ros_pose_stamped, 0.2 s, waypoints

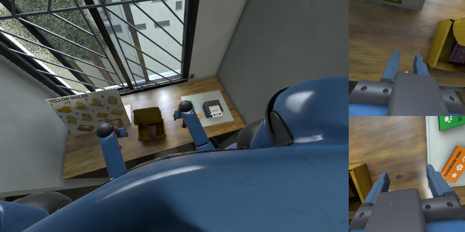R 437 -182 83, 21 -1 -98, -7 -100 -1, 79. L 419 225 106, 21 -3 -98, -13 -99 0, 32. Base. Camera 90 -19 864, 42 -14 -90, -31 -95 0
right_pose: {position: {x: 0.4365, y: -0.1824, z: 0.0827}, orientation: {x: -0.994, y: 0.034, z: -0.105, w: 0.001}}
right_gripper: {position: 0.0789}
left_pose: {position: {x: 0.4188, y: 0.2252, z: 0.1064}, orientation: {x: 0.992, y: -0.064, z: 0.105, w: 0.007}}
left_gripper: {position: 0.0323}
base: {forward: 0.0000, left: 0.0000, turn_left: 0.000}

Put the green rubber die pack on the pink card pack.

right_pose: {position: {x: 0.4711, y: -0.2188, z: 0.0774}, orientation: {x: -0.994, y: 0.029, z: -0.104, w: -0.003}}
left_pose: {position: {x: 0.4186, y: 0.2251, z: 0.1065}, orientation: {x: 0.992, y: -0.064, z: 0.105, w: 0.007}}
base: {forward: -0.0001, left: 0.0000, turn_left: 0.000}
